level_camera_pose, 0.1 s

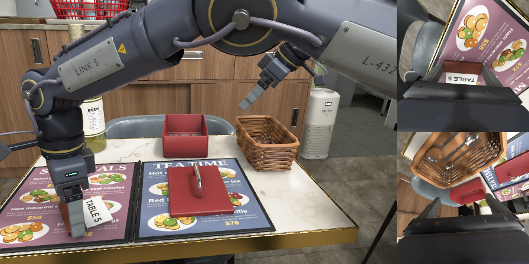R 138 199 711, -54 81 23, -40 0 -92, 110. L -219 334 421, -3 100 -2, -55 0 84, 91. Camera 1163, 1 38 92, 100 -2 0
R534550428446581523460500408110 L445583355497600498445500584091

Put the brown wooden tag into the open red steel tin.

R535550428 L445576356497600498447500585085
